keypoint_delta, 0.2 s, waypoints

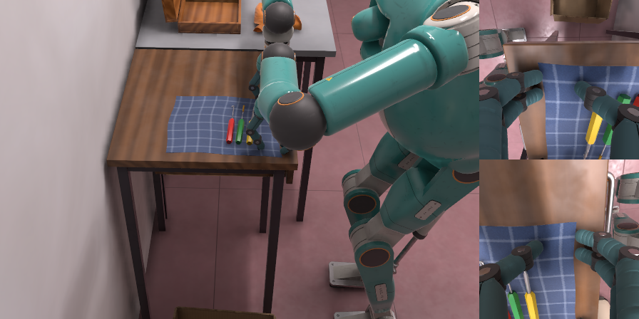R 100 916 1212, -1 100 0, 100 1 -7, 36, tips 0 -27 145, 12 26 146, -12 26 146. L 93 917 1042, 0 100 1, -100 0 7, 35, tips 0 26 145, 12 -26 146, -12 -26 146. Base. Camera 1693, 1 68 73, 100 -2 0

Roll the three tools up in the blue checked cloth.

R497503500508500499491500500t500505500i500496500m500496500 L498504499509500500494500501t500496501i500504501m500504501 B500500500
